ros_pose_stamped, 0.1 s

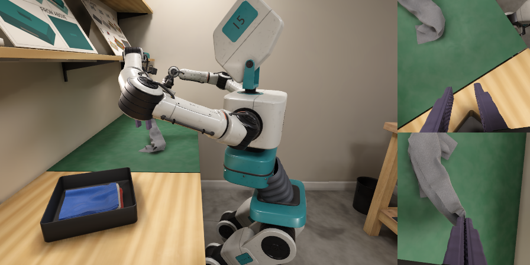R 649 -178 161, 36 33 -87, 83 32 46, 2. L 441 190 202, 5 -19 -98, -100 0 -5, 38. Base. Camera -77 876 443, 36 -88 -31, -92 -39 2
right_pose: {position: {x: 0.6493, y: -0.1778, z: 0.1606}, orientation: {x: 0.530, y: 0.809, z: 0.245, w: 0.060}}
right_gripper: {position: 0.0021}
left_pose: {position: {x: 0.4408, y: 0.1905, z: 0.2024}, orientation: {x: 0.701, y: -0.706, z: 0.088, w: 0.050}}
left_gripper: {position: 0.0380}
base: {forward: 0.0000, left: 0.0000, turn_left: 0.000}

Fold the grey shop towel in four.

right_pose: {position: {x: 0.6523, y: -0.1817, z: 0.1523}, orientation: {x: 0.530, y: 0.811, z: 0.241, w: 0.054}}
right_gripper: {position: 0.0000}
left_pose: {position: {x: 0.4409, y: 0.1905, z: 0.2023}, orientation: {x: 0.701, y: -0.706, z: 0.088, w: 0.050}}
